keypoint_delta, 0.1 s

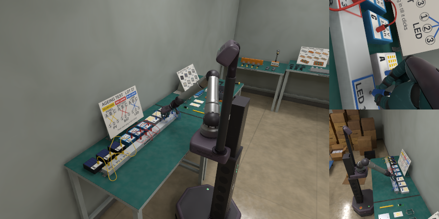R 1 966 1660, -7 92 38, -99 -2 -14, 0, tips 16 36 124, 16 59 126, 7 44 64, -10 43 57, -22 42 52. Base. Camera 1040, 0 47 88, 100 0 0

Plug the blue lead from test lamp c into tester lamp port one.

R501500499496502496505502497t501508498i501491497m500501499r500500499l500500500
